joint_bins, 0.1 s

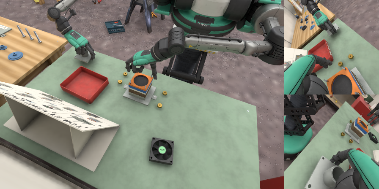R joints 78 99 -87 79 133 -85 -113, 319 -548 862, 1 0 -100, 9 100 1, 79, tips 15 -1 126, 23 93 126, 6 93 125, -10 43 56, -22 42 51. L joints 101 6 -91 83 106 -54 -23, 424 -195 954, 1 0 -100, 10 100 0, 96, tips 15 12 123, 24 -105 125, 7 -106 125, -9 -41 66, -21 -39 59. Torso joints 223. Camera 878 -85 1421, -59 -13 -80, -30 95 7

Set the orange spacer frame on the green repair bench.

128 128 128 127 128 128 128 172 128 128 128 128 128 128 128 128 128 128 128 128 128 128 128 128 128 128 127 128 128 128 255 128 128 128 128 128 128 128 128 128 128 128 128 128 128 128 128
